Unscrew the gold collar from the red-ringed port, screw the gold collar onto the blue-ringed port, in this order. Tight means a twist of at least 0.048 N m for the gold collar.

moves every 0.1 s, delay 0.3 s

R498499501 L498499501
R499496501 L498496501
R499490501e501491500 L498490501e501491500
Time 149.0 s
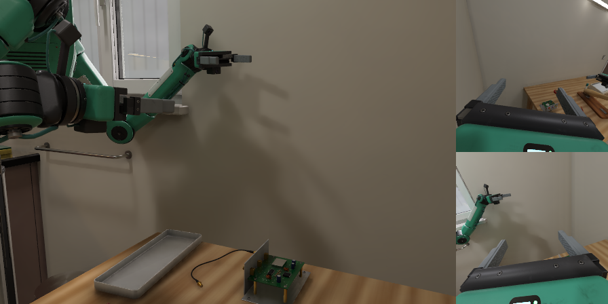C511 R467513406561507579579504439110e351534398 L506488522560507420420508441110e404544587

R498481500e500482500 L499481500e500482500
R498475500e500477499 L499475500e501477500
R498474501e501478498 L498474501e502477501
R499475501e501479499 L498475501e502478501
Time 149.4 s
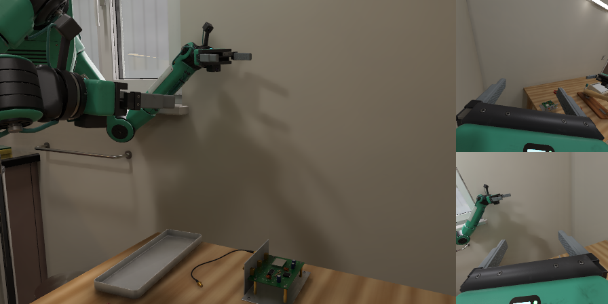C511 R467509406561507579579504439110e351530397 L506484522560507420420507441110e405540587

R499478501e500479500 L498478501e500479500
R498481500e500480501 L498482501e498480499
R498488500e500483503 L498488501e496484499
hold
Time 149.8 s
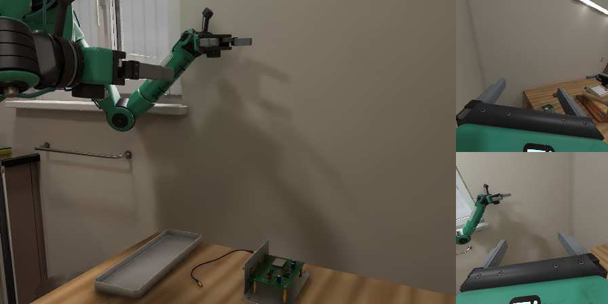C511 R467498406561507579579504439110e351521397 L506473522560507420420507441110e405530587

hold
L499499500
hold
hold
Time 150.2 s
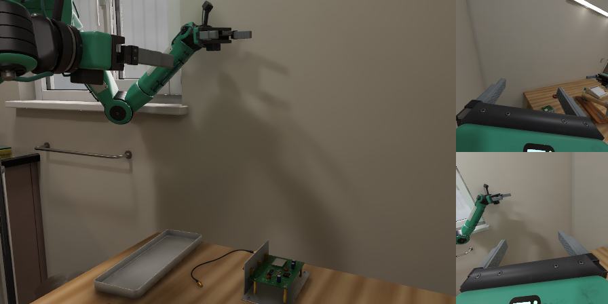C511 R467496406561507579579504439110e351516398 L505471522559507420420507441110e404526587

R504500501495501495460
R511503502490502490460
R520506503483503484460
R527509503476503478460
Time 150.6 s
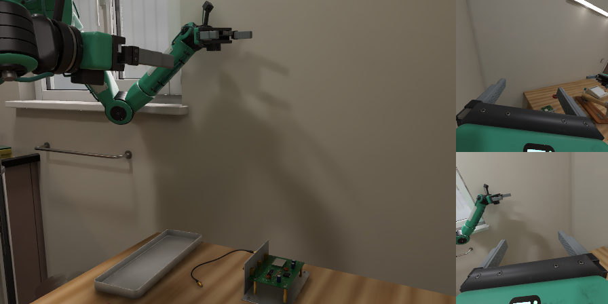C511 R468496406562507578579500438102e352517398 L506470522560507420420508441110e404526587

R532512503469503473460
R535516504464503471478
R536517505461502471500
R534517506460501472500
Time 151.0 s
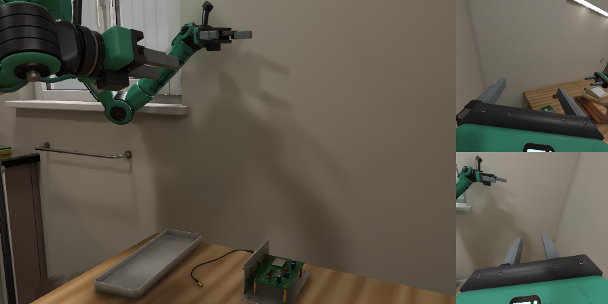C511 R479500407568513572569456443022e361524401 L506470522560507420420507441110e404526587

R531518506459499474500
R530520506458498476500
R528521506457497478500e516507504
R525522506456496479500e513505502
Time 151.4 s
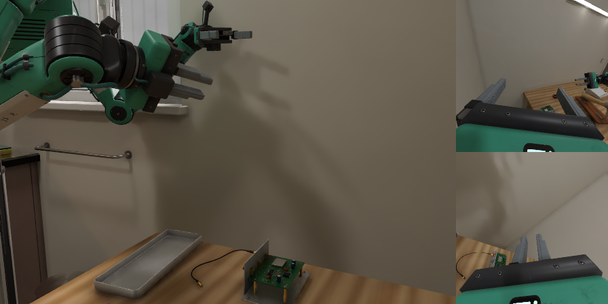C511 R495508409577523560540410484020e371531405 L506470522560507420420507441110e404526587

R523522507455494480500e510502497
R521523508454493483500e508499493
R518524508454491485500e507497489
R516525508454489487500e507496486 L498499501
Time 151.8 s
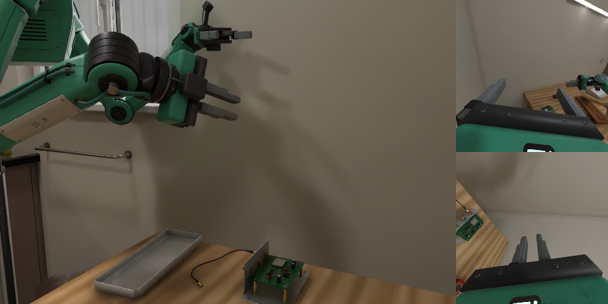C511 R507518411582533546509412547020e377533405 L506470522560507420420507441110e404526587

R513526508454488489500
R511525509454487490500
R509526509453486492500
R507526509454485495500
